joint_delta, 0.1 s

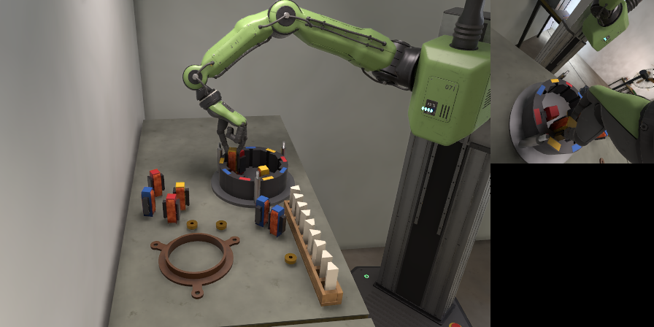R joints -56 136 64 85 17, 475 -408 111, 18 14 -97, -60 80 1, 6, tips 15 33 124, 15 64 125, 7 45 62, -10 43 56. Torso joints 636. Base. Camera 1272 397 725, -63 -59 -50, -69 72 2

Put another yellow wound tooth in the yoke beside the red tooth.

R499500500500499494t505538480i507464481m500500500r500500500 T476 B500500500
